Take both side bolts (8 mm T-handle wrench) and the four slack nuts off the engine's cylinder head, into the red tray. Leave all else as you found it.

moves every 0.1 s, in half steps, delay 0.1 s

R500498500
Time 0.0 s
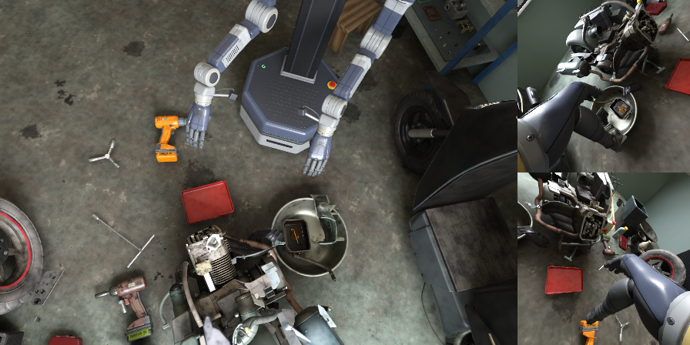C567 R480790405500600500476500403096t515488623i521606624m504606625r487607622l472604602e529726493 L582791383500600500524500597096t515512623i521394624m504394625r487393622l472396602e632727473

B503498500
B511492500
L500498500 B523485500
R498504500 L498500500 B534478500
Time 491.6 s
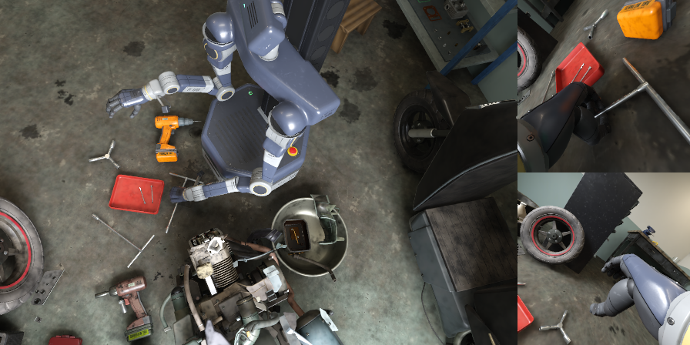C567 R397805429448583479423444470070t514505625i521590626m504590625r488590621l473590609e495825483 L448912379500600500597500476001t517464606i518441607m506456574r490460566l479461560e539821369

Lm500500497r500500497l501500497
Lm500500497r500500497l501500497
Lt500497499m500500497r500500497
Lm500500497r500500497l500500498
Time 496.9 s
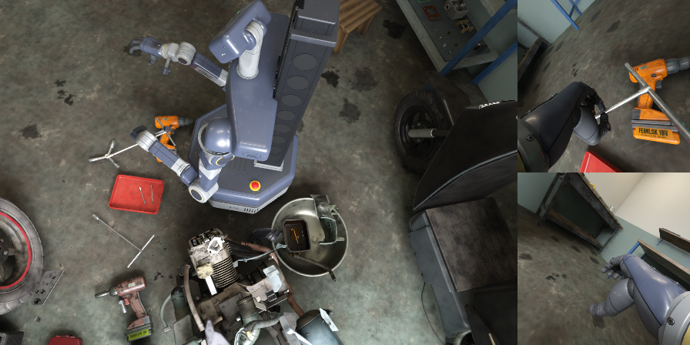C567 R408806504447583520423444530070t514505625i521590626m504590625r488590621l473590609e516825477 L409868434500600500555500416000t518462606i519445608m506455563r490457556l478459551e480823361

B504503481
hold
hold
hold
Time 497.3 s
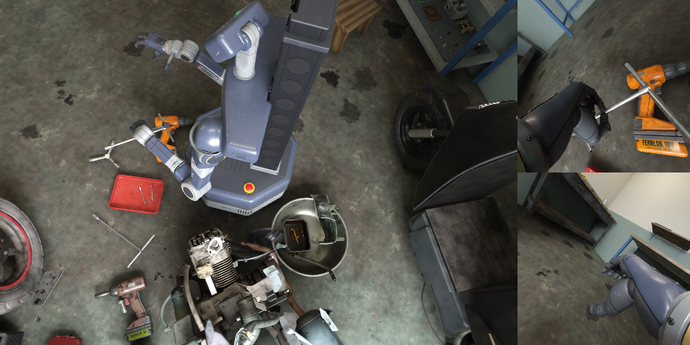C567 R411806510449583523425444534070t514505625i521590626m504590625r488590621l473590609e518825476 L408868440500600500549500413000t518462606i519445608m506455563r490457556l478459551e474823363

hold
B501501500
B505508500
B512521499
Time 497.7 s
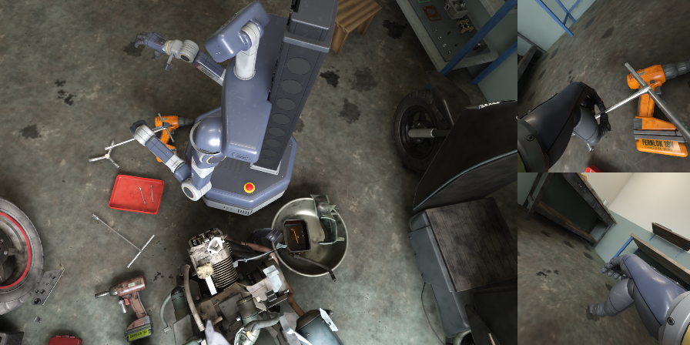C567 R411805510449583523425444534070t514505625i521590626m504590625r488590621l473590609e518825476 L408868439500600500549500413000t518462606i519445608m506455563r490457556l478459551e474823362

Lt503489494i503512491 B519533498
B522537498
B518531499
B510518500
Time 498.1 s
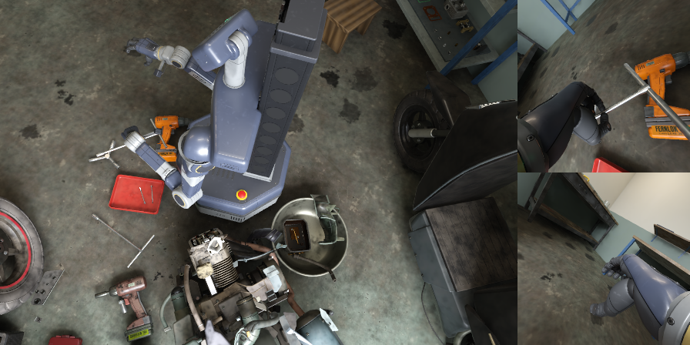C567 R402806500449583524425444534070t514505625i521590626m504590625r488590621l473590609e508825466 L398868430500600500549500413000t518462606i519445608m506455563r490457556l478459551e464823352

hold
hold
hold
hold
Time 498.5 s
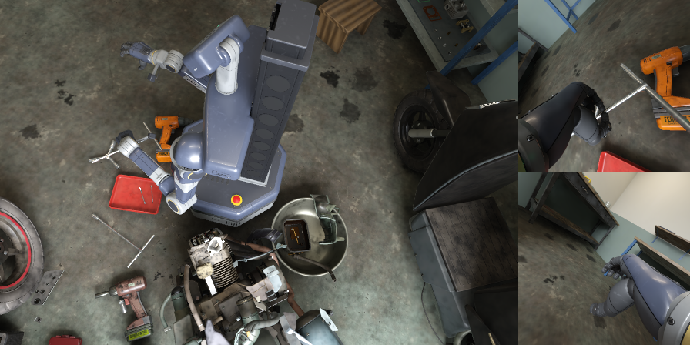C567 R398805496449583524425444535070t514505625i521590626m504590625r488590621l473590609e505825462 L395868426500600500549500413000t519462606i519445608m506455563r490457556l478459551e461823349

hold
hold
hold
L498496498
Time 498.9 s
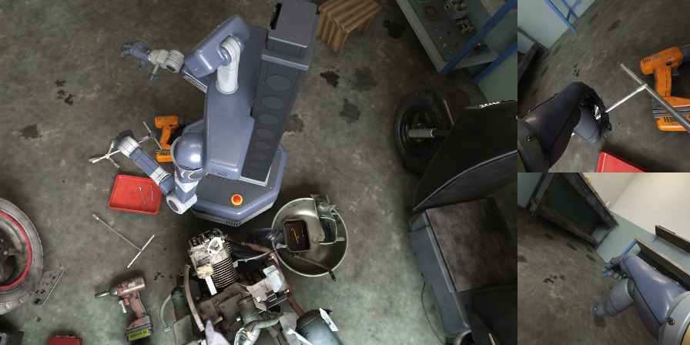C567 R398806496449583524425444535070t514505625i521590626m504590625r488590621l473590609e505825462 L395868426500600500549500413000t519462606i519445608m506455563r490457556l478459551e461823349

L494496495500498500500
L489494491500496500500
L481492486500492500500
L474490479498490500500e498500504
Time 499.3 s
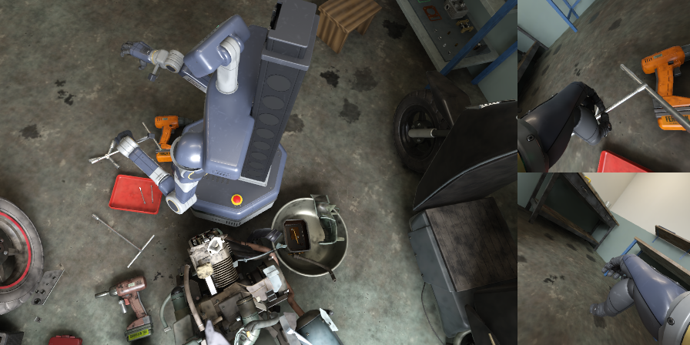C567 R398806496449583524425444535070t514505625i521590626m504590625r488590621l473590609e505825462 L394868425500600500550500414000t519462606i519445608m506455563r490457556l478459551e460823348

L469490472498488500500e499500508
L465488468498486500500e499500506
L460486459498482502500e498500504
L455486451498480502500e498500504
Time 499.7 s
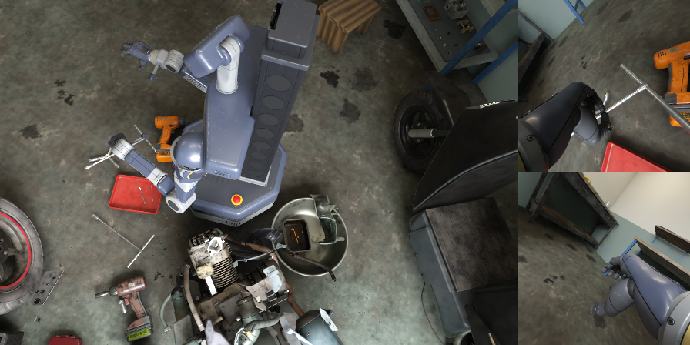C567 R398806496449583524425444535070t514505625i521590626m504590625r488590621l473590609e505825462 L387866419500600499558499419000t519462606i519445608m506455563r490457556l478459551e460823350

L452486442498478502500e499500506
L453486434498476500500t500489494e499502506
L454488423498474500500e501502506
L455490413496472500500e503502508
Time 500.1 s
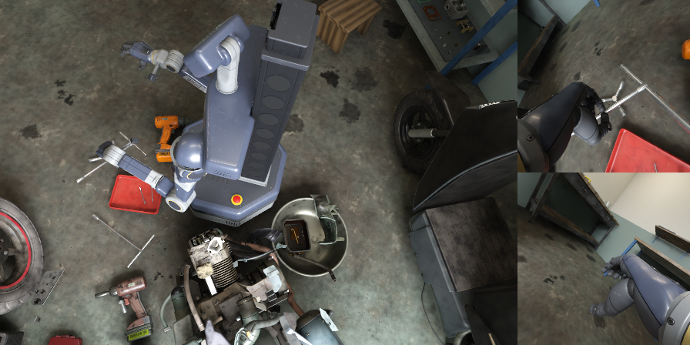C567 R398806496449583524425444535070t514505625i521590626m504590625r488590621l473590609e505825462 L377864407500600497571498429000t519462606i519445608m506455563r490457556l478459551e460823351

L460492405496470500500e505502511
L467494396496468500500e507502509
L472496384496466500500e509502509
L481498377496464500500e511502511
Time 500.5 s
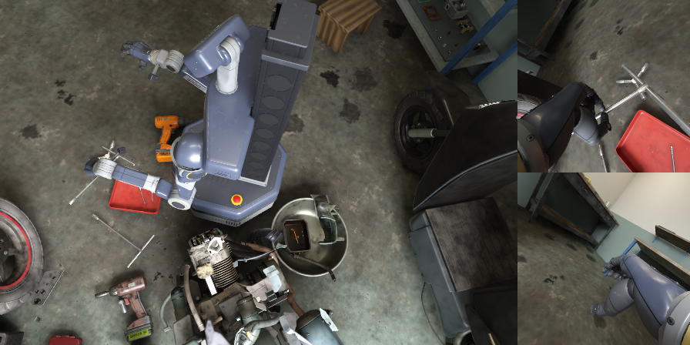C567 R398806496449583524425444535070t514505625i521590626m504590625r488590621l473590609e505825462 L368863386502600495585496447000t518462606i519445608m506455563r490457556l478459551e461823353

L492502370494464499500e511504513
L503504365494462497500e511504513
L517508363496462498500e513502511
L530510358496462498500e515502512
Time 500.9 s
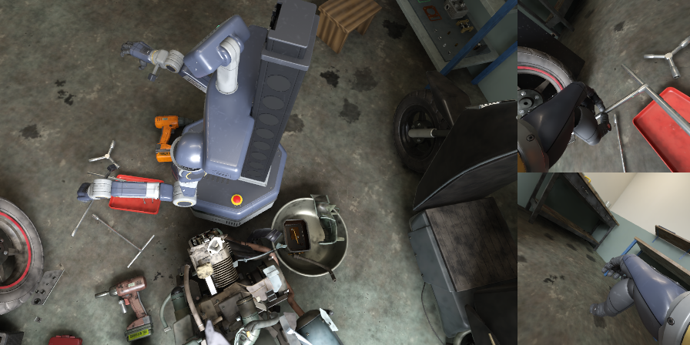C567 R398806496449583524425444535070t514505625i521590626m504590625r488590621l473590609e505825462 L366864357505600493596493473000t518462606i519445608m506455563r490457556l478459551e464824355

L544512358496460498500e515502514
L558514359496460498500e515502514
L570514361496460498500e513502511
L583516366494462495500e511502511
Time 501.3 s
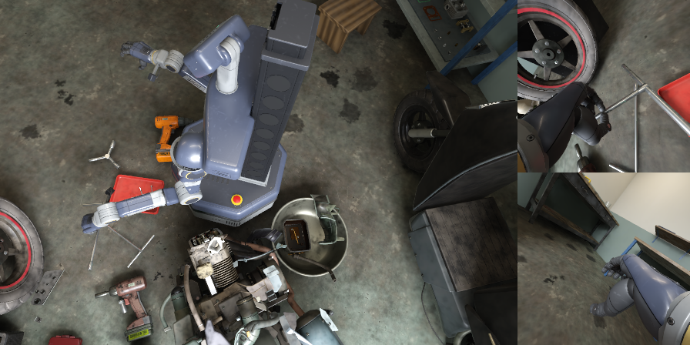C567 R398805496449583524425444535070t514505625i521590626m504590625r488590621l473590609e505825462 L375867326509599493600492503000t518462606i519445608m506455563r490457556l478459551e467824358

L594512376496462496500e509502511
L597508386496464496500e505500511
L596502400496466496500e497500508
L586494417496470496500e489498507
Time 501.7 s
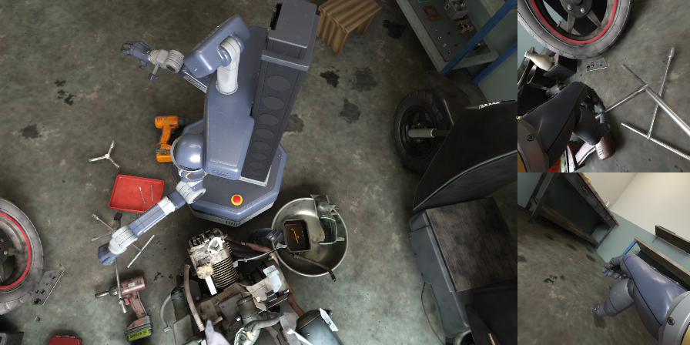C567 R398805496449583524425444534070t514505625i521590626m504590625r488590621l473590609e505825462 L395870299514599494594489531000t518462606i519445608m506455563r490457556l478459551e469825360

L569484437498478496500e477498508
L543474460498486496500e465494508
L516466482499492494500e450490513
L497464492497498494500e434484517
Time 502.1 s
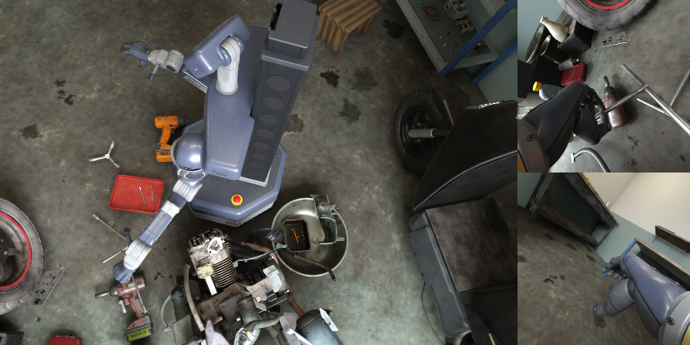C567 R398805496449583524425444534070t514505625i521590626m504590625r488590621l473590609e505825462 L411868285517598496587487547000t518462606i519445608m506455563r490457556l478459551e464824362

L493474489497502494500e422478518
L506492483499500494500e422472516
L521512478500496496500e430472510
L531526477500496496500e443474506
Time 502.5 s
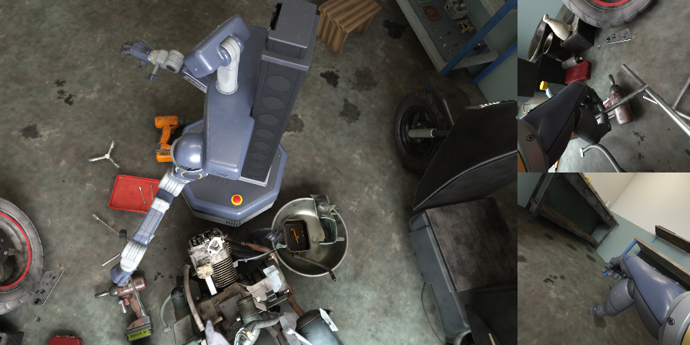C567 R398806496449583524425444535070t514505625i521590626m504590625r488590621l473590609e505825462 L411863281522597495586483548000t518462606i519445608m506455563r490457556l478459551e449820365

L536534482498496496500e453476503
L540536488498496498500e463478504
L537538494498496498500e470482503
L534536498e472484501
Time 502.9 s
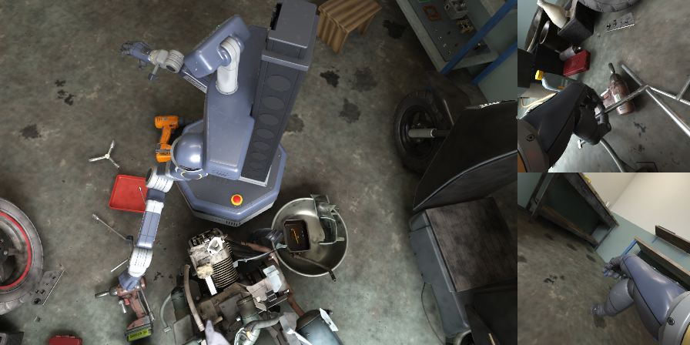C567 R398805496449583524425444534070t514505625i521590626m504590625r488590621l473590609e505825462 L419871278524597495584481551000t518462606i519445608m506455563r490457556l478459551e438814366

L530534503e476484499
L525530507500500498500e480486500
L521526510e484488502
L519524512500502498500e486490502
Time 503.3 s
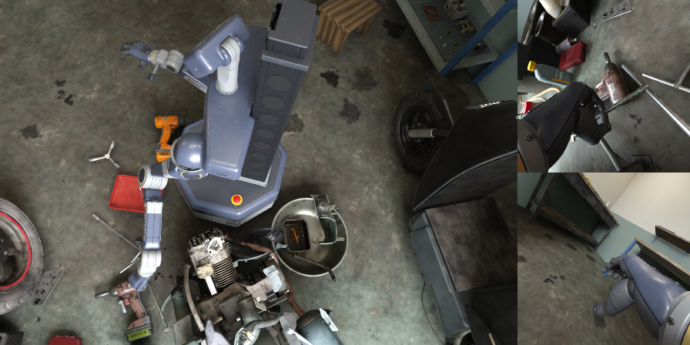C567 R398805496449583524425443535070t514505625i521590626m504590625r488590621l473590609e505825462 L426879278526596495583480552000t518462606i519445608m506455563r490457556l478459551e433811366

L513520511e488490503
L511514509e492492501
L509510507498502500500e494494501
L505506507t500490495i503513490e496496502
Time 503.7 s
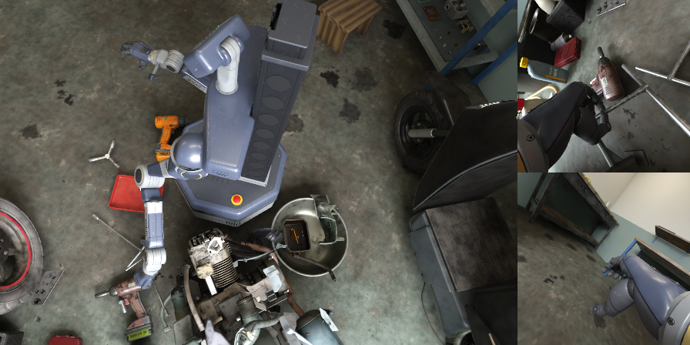C567 R398805496449583524425444534070t514505625i521590626m504590625r488590621l473590609e505825462 L429884280527596495583480551000t518462606i519445608m506455563r490457556l478459551e431809367

L502502504
hold
hold
L500498500
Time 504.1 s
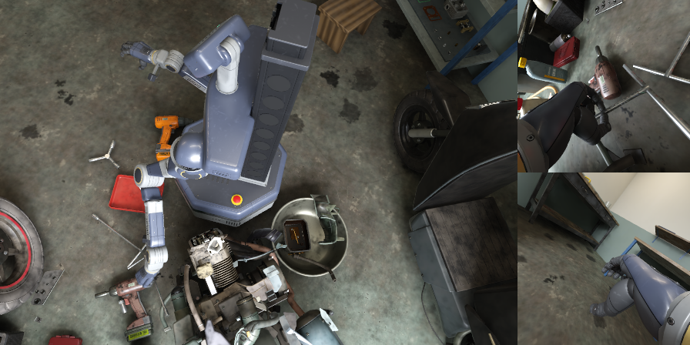C567 R398805496449583524425444535070t514505625i521590626m504590625r488590621l473590609e505825461 L430886281527596494584480551000t518462606i519445608m506455563r490457556l478459551e430809367

L504504498500502500500
L513514495500504502500
L519526492497508506500
L525536491495510508500
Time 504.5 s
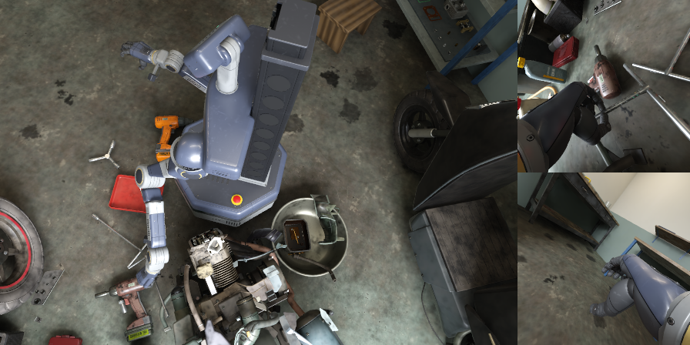C567 R398805496449583524425444535070t514505625i521590626m504590625r488590621l473590609e505825461 L431887281526596494585480549000t518462606i519445608m506455563r490457556l478459551e432810366

L525538491495510506500
L521534492498508504500e526518485
L515526496498504504500e515510488
L508520499498502502500e511506493
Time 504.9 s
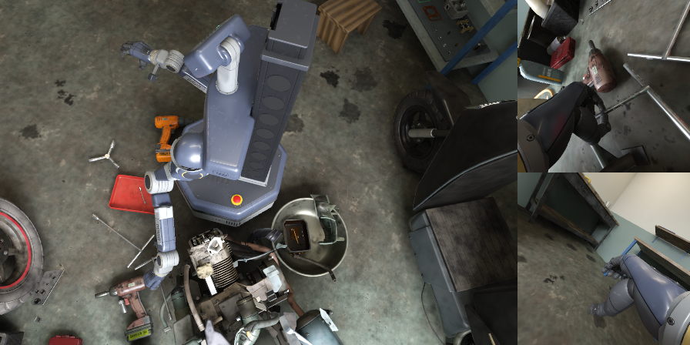C567 R398805496449583524425444535070t514505625i521590626m504590625r488590621l473590609e505825462 L436896279522597489589485544000t518462606i519445608m506455563r490457556l478459551e439815363

L504518500e509504493
L502518498e507504493
L502512498e505504494
L500506500e502502496
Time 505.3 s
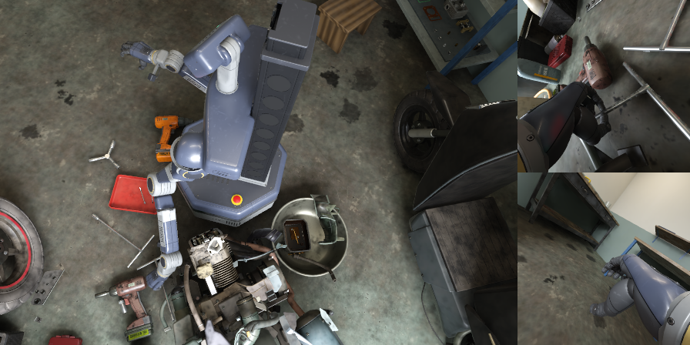C567 R398805496449583524425444535070t514505625i521590626m504590625r488590621l473590609e505825461 L437901278521597488589486543000t518462606i519445608m506455563r490457556l478459551e441816361

L500502500e500502498
hold
hold
hold
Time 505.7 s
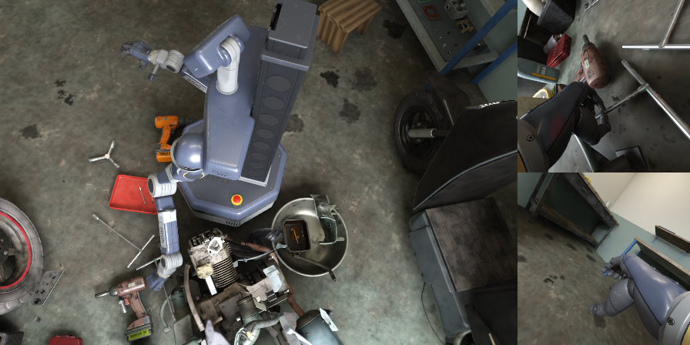C567 R398806496449583524425444535070t514505625i521590626m504590625r488590621l473590609e505825462 L437902278521597488589486543000t518463606i519445608m506455563r490457556l478459551e442817361

L500500500
L500506500t501492496i502510493
Lt500497499i500504498
Lt500501500i500499500
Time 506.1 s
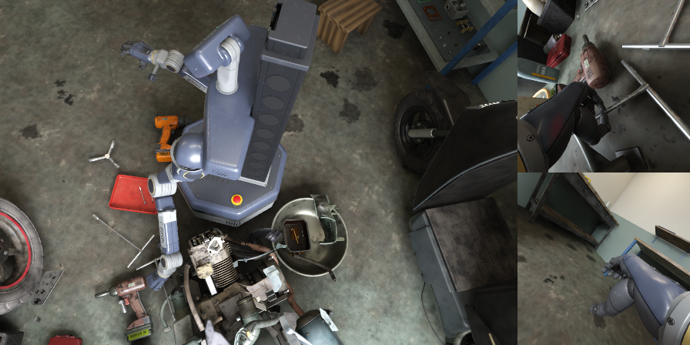C567 R398805496449583524425444534070t514505625i521590626m504590625r488590621l473590609e505825462 L437903278521597488589486543000t518463606i519445608m506455563r490457556l478459551e442817361

Lt500502500i500498500
Lt500503499i500497499
Lt500504500i500496500
Lt500509502i499490500m500501505r500500503l500500503
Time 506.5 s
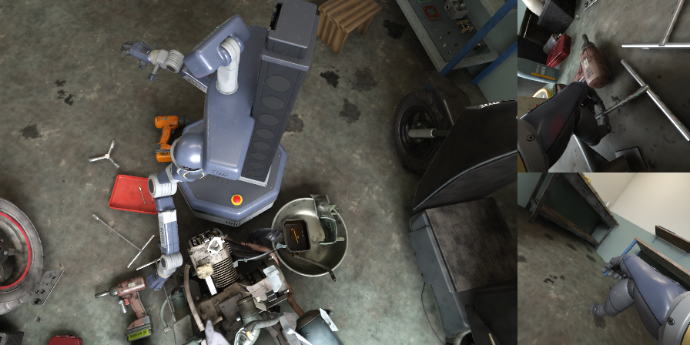C567 R398805496449583524425444535070t514505625i521590626m504590625r488590621l473590609e505825462 L437903278521597488589486543001t518465606i519443608m506455563r490457556l478459551e442817361

Lt500508501m500500506r500501504l500501503
Lm500500506r500502507l501502506
Lt499501499m500500506r500501504
L500498500m500501505r500499503l500500503
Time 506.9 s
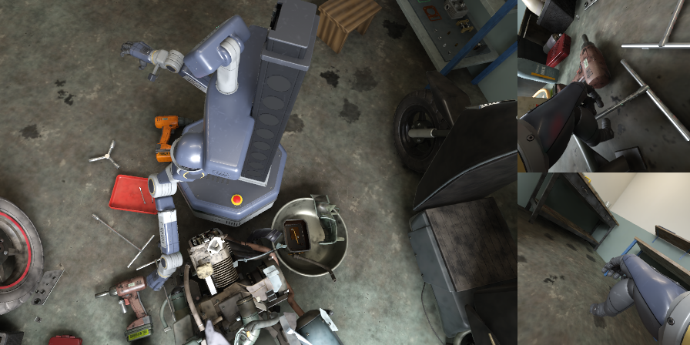C567 R398806496449583524425444535070t514505625i521590626m504590625r488590621l473590609e505825462 L437903278521597488589486543014t518474607i518433608m506456569r490459561l478460555e442817361

L498490502r500500502l500500502
L496480504
L493472505500496502500
L491470507500490502500r500501501l500500501
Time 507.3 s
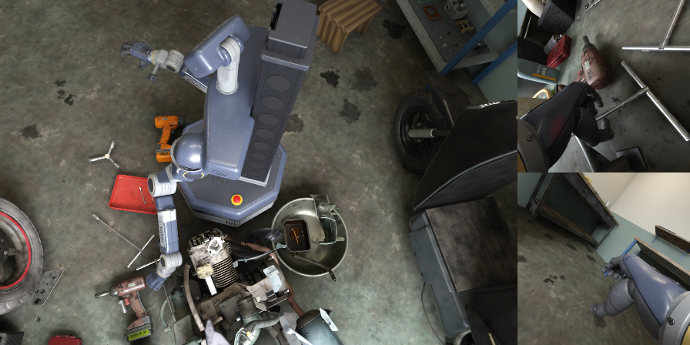C567 R398805496449583524425444535070t514505625i521590626m504590625r488590621l473590609e505825462 L437901279521597488589486543013t517473607i518433608m506457574r490459564l479461559e441817362

L489478511498480504500e471480523
L489488513497472506500r500501501e465476524
L488494515497468506500r500500501e465474524
L488496517495466506500e463472524
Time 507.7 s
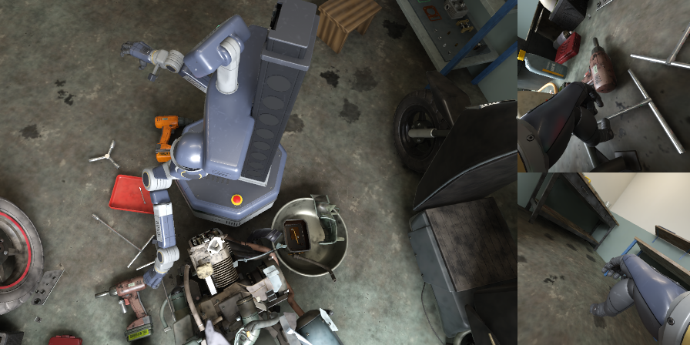C567 R398805496449583524425444535070t514505625i521590626m504590625r488590621l473590609e505825462 L434896281520597490583489555013t517473607i518433608m506457574r490460565l478461559e436813367

L488498517495464508500e463468522
L488498517495464508500
L488498517497466506500
L488498517497466506500
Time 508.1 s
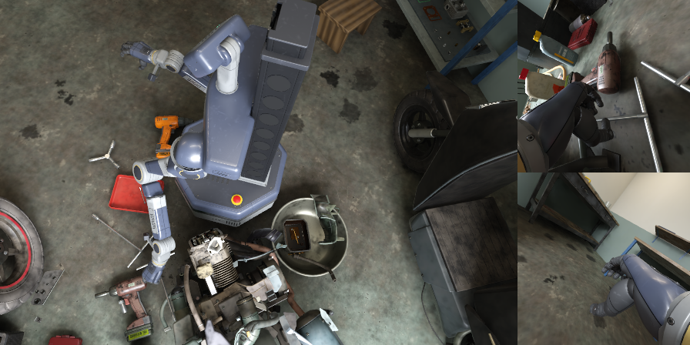C567 R398805496449583524425444535070t514505625i521590626m504590625r488590621l473590609e505825462 L431896285517598491565495576013t517473607i518433608m506457574r490460566l478461560e428806372

L488498515495466506500
L488500515495466506500
L490502515497466508500
L490502515497466508500
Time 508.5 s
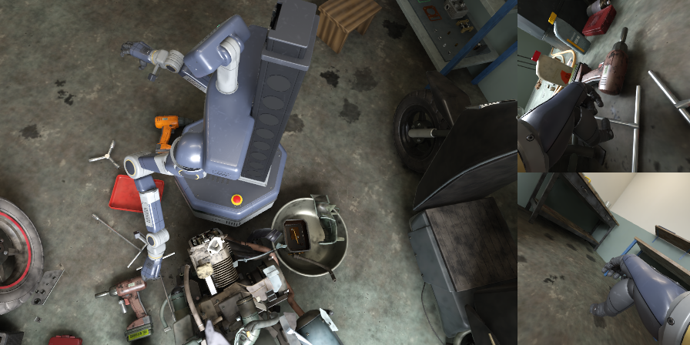C567 R398806496449583524425444535070t514505625i521590626m504590625r488590621l473590609e505825462 L429896288515599493544500590013t517473607i518433608m506457574r490460566l478461560e422800374

L491502513495464506500
L491504513495464506500
L493506513497466506500
L492506515497466506500
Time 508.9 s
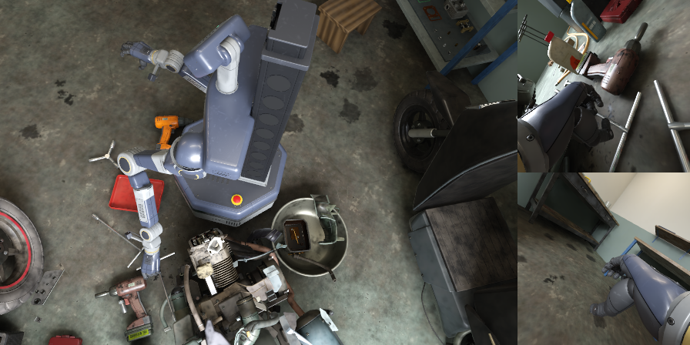C567 R398806496449583524425444535070t514505625i521590626m504590625r488590621l473590609e505825462 L427897291511599493518505598013t517473607i518433608m506457574r490460566l478461560e418795376

L494506513495466508500
L493508511495466508500
L495508511497466506500
L493508513497466506500
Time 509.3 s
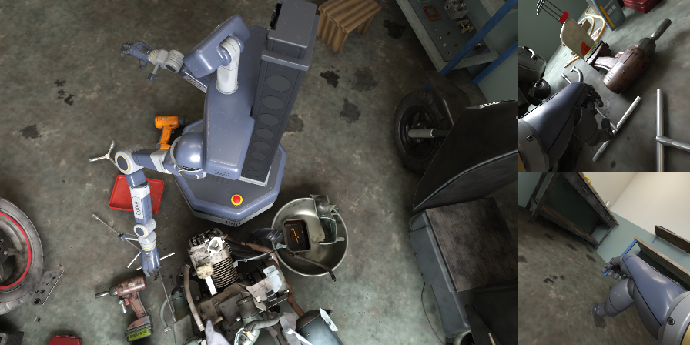C567 R398806496449583524425444535070t514505625i521590626m504590625r488590621l473590609e505825462 L425899294508599493492508599013t517473607i518433608m506457574r490460566l478461560e417793376

L493508513495464506500
L493508511495466506500
L495506508497474506500e502504498
L497504506500482504500
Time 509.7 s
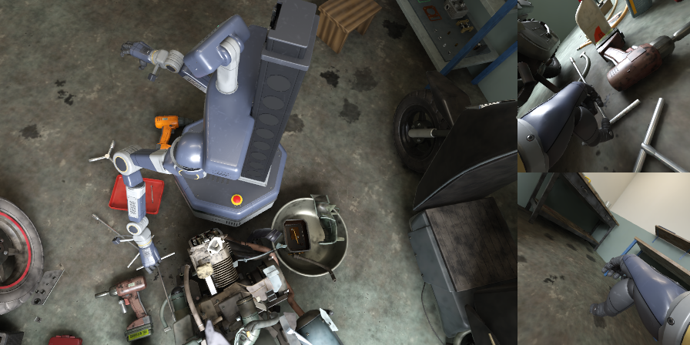C567 R398805496449583524425444535070t514505625i521590626m504590625r488590621l473590609e505825462 L423900297505599492466510593013t517473607i518433608m506457574r490460566l478461560e416792375

L498500504500490502500
hold
hold
L500500500
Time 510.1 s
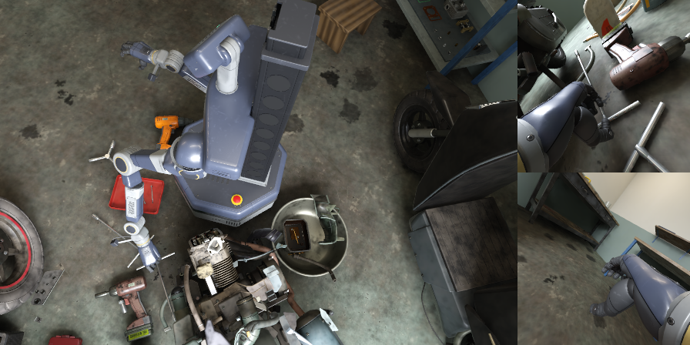C567 R398805496449583524425444535070t514505625i521590626m504590625r488590621l473590609e505825462 L423901298504600491457510590013t517473607i518433608m506457574r490460566l478461560e416792374

hold
Le511510511
Le520518520
Le524522523
Le524522521
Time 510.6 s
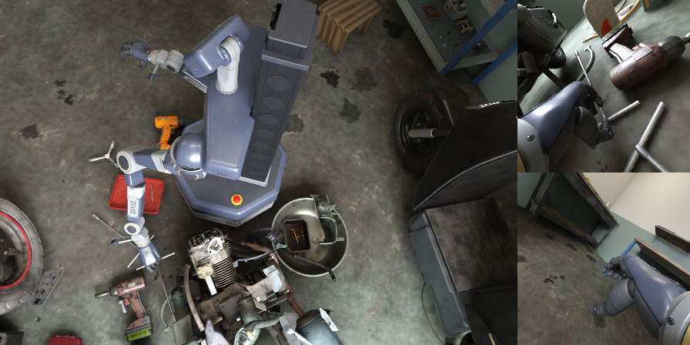C567 R398805496449583524425444535070t514505625i521590626m504590625r488590621l473590609e505825462 L423901298504600491457510590013t517473607i518433608m506457574r490460566l478461560e418794377

Le526524521
Le530524519
Le534526518
Le536528518
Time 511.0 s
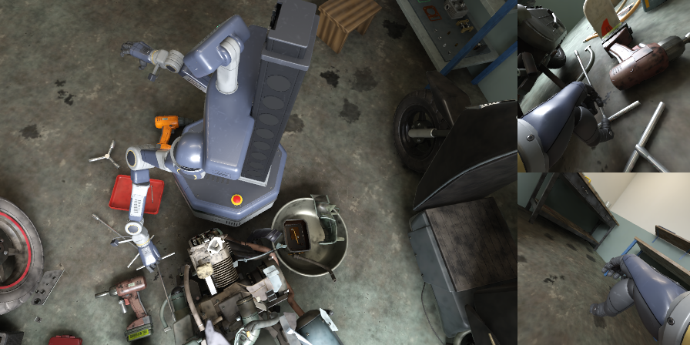C567 R398805496449583524425444535070t514505625i521590626m504590625r488590621l473590609e505825462 L423901298504600491457510590013t517473607i518433608m506457574r490460566l478461560e424799381

Le540530517
Le537526512
hold
hold
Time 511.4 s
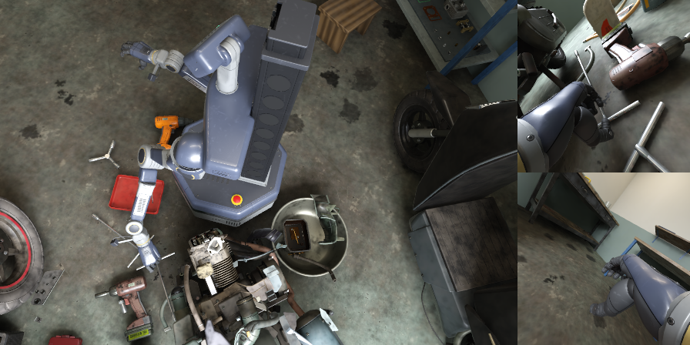C567 R398805496449583524425444535070t514505625i521590626m504590625r488590621l473590609e505825462 L423901298504600491457510590013t517473607i518433608m506457574r490460566l478461560e432805384

hold
hold
L500510500504500502500
L500520500508500505500
L502532500510500505500
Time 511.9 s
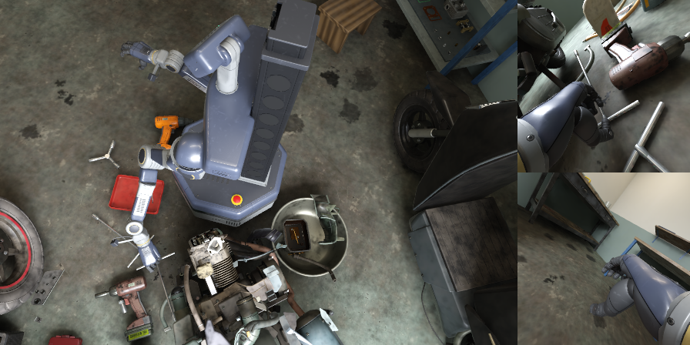C567 R398805496449583524425444535070t514505625i521590626m504590625r488590621l473590609e505825462 L423902298504600493457508590013t517473607i518433608m506457574r490460566l478461560e432806384

L502538502511500505500
L500532500508500505500
L500524500504500502500
L500516500
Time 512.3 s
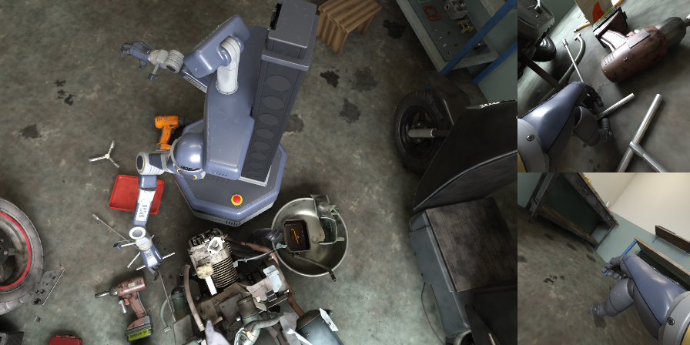C567 R398805496449583524425444535070t514505625i521590626m504590625r488590621l473590609e505825462 L423909298500600500457500590013t517473607i518433608m506457574r490460566l478461560e431807379

L502510500
hold
Lm500499501
hold
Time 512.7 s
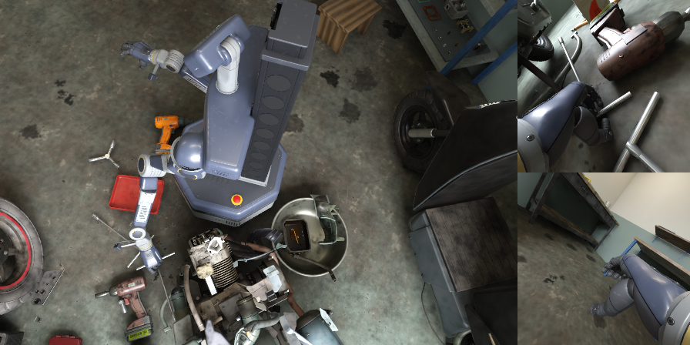C567 R398805496449583524425444535070t514505625i521590626m504590625r488590621l473590609e505825462 L422911298500600500458500591013t517473607i518433608m506457574r490460566l478461560e432808377

hold
L502504500
L502502500t501496500i500505500
L502500500t501495500
Li500505500
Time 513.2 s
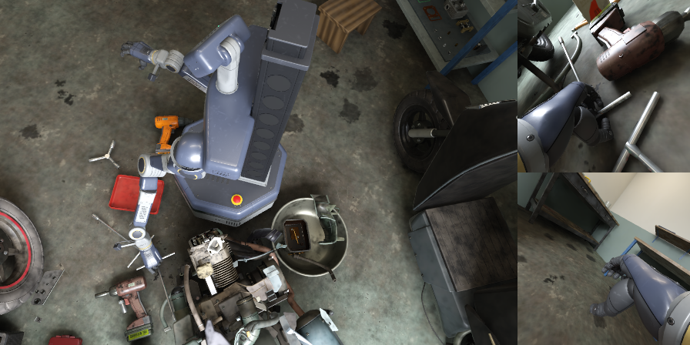C567 R398806496449583524425444535070t514505625i521590626m504590625r488590621l473590609e505825462 L422911298500600500458500591012t517472607i518434608m506457574r490460566l478461560e432808377

Li501505500
Lt500499500i501505500
Lt500498500i501505500
Lt500497500i500500499
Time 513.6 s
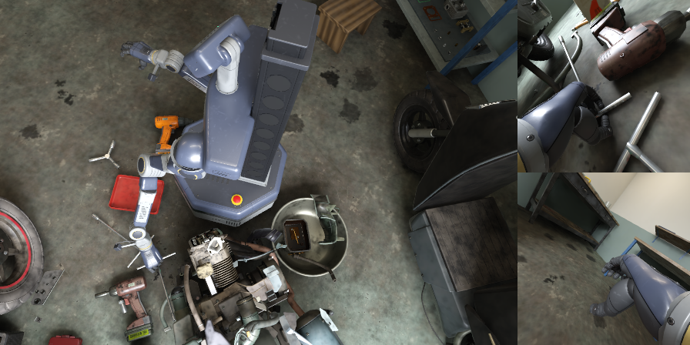C567 R398806496449583524425444535070t514505625i521590626m504590625r488590621l473590609e505825462 L423911298500600500457500590005t518468607i518439608m506456574r490460566l478461560e432808377

Lt500497500
Lt500497500
Lt500497500
Lt500497500
Lt500501499i500501500m500500499
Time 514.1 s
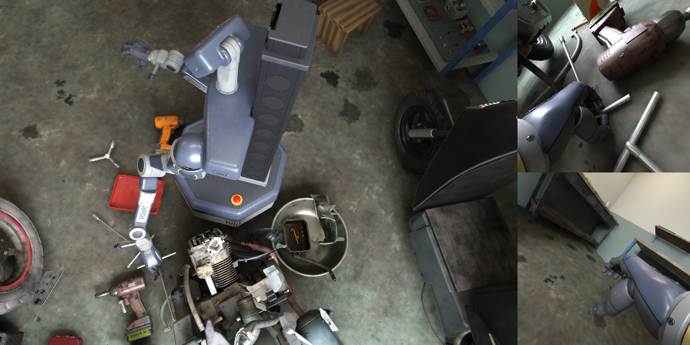C567 R398805496449583524425444535070t514505625i521590626m504590625r488590621l473590609e505825462 L422911298500600500457500590001t517464607i518440607m506456575r490460566l478461560e432808377

Lt500499498i500503499m500500497r500500498l501500498
Lt500498497i500504498r500500497
Lt500498499i500502499m500500497l501500497
Lt500499500i500501500m500500497r500500497
Lm500500497r500500497l500500498
Lm500500497r500499498
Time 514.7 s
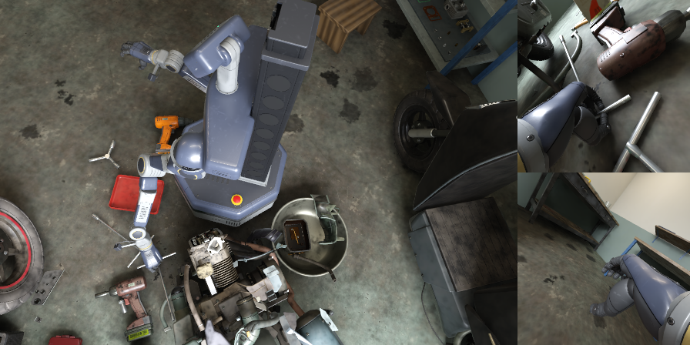C567 R398805496449583524425444535070t514505625i521590626m504590625r488590621l473590609e505825462 L422912298500600500457500590000t517464605i518442607m506456570r490460563l479461557e432808377

Ll500499499
Lt500498499i500502499
L500498500t501495498i501505498r499499499l500499499
L500494500t501493497i501506497m500500498r499499498l500500498
L500488500i501506497m500500497r500499497l500500498
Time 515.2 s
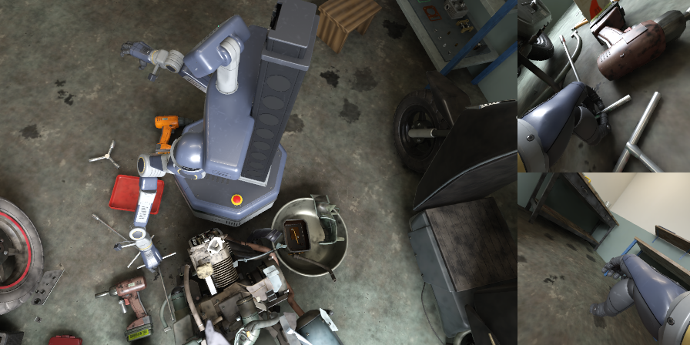C567 R398805496449583524425444535070t514505625i521590626m504590625r488590621l473590609e505825462 L423911298500600500457500590000t517464606i518442607m506456567r490459560l479459555e432808377

L500484498i501507497l500499498
L499482494502496500500t501493497i501507496m500499498r500499498l500499498
L495478489504492500500i501508496m500499498r499499498
L492466481506488501500t501492496i502509495
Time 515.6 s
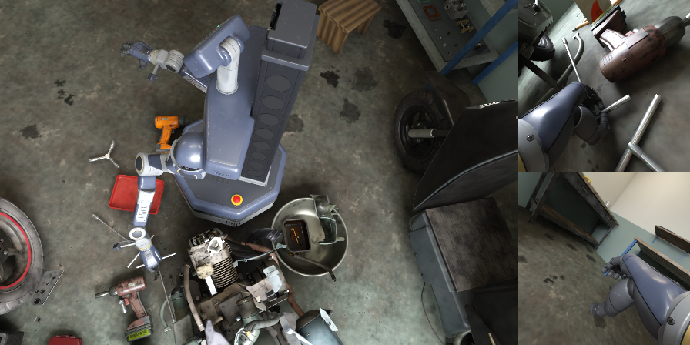C567 R398805496449583524425444535070t514505625i521590626m504590625r488590621l473590609e505825462 L422909298500600501456499590000t517463606i518442608m506456564r490458557l478459552e430806378

L488458477508486503500t501490495i502510494
L489456473510484503500t502489494i503511493
L489456469511482505500t502488494i503512492
L490456467511482507500e463462456
